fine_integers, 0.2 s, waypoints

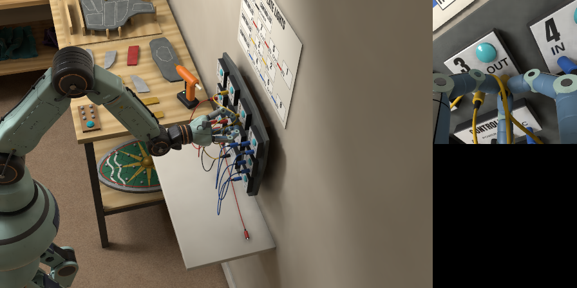R 669 -61 1170, 100 0 1, 0 -49 -87, 7, tips 0 -12 132, 10 6 133, -10 6 133. Base. Camera 168 -1186 2425, 24 63 -74, 95 -31 5
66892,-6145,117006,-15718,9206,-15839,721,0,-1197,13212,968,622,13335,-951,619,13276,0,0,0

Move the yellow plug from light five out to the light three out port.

67997,-6145,116997,-15702,9194,-15844,0,0,401,12061,-1232,-729,11284,1150,-633,11324,-5,3,3
